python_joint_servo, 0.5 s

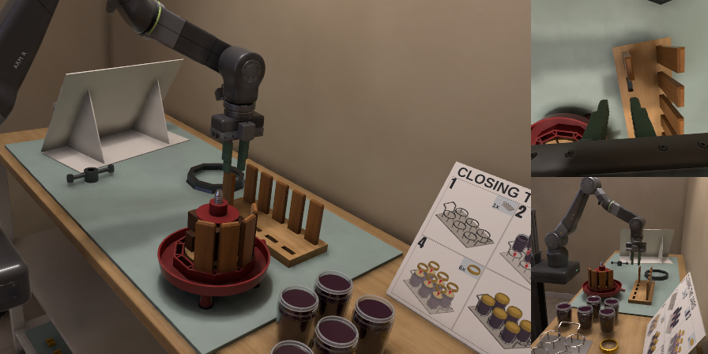R joints 7 44 71 0 65 -92, 616 -135 162, 0 0 -100, 100 -8 0, 28. Torso joints 520. Base. Camera -44 -929 600, 63 66 -40, 75 -66 10
arm.servo_j([0.125, 0.769, 1.240, 0.002, 1.134, -1.612])
arm.gripper.move(0.028)
torso.move(0.520)
base.move(0.000, 0.000, 0.000)

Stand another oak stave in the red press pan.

arm.servo_j([0.054, 0.841, 1.230, 0.005, 1.066, -1.629])
